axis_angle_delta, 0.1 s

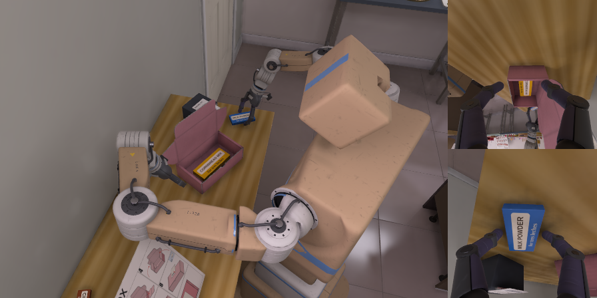R 530 -301 17, 22 30 -93, -82 58 0, 69, tips 0 -43 146, 0 43 147. L 453 198 156, -1 -42 -91, 100 -1 0, 65, tips 0 41 146, 0 -41 146. Base. Camera -82 585 1067, 41 -50 -77, -77 -64 1

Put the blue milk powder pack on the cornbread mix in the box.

right position: 0.0 0.0 0.0; rotation: 0.11 -0.10 0.99 0.1; gripper: 6.3; thumb: 0.0 0.5 0.0; index: 0.0 -0.5 0.0
left position: 0.0 0.0 0.0; gripper: 6.5; thumb: 0.0 0.0 0.0; index: 0.0 0.0 0.0
base: 0.0 0.0 0.0
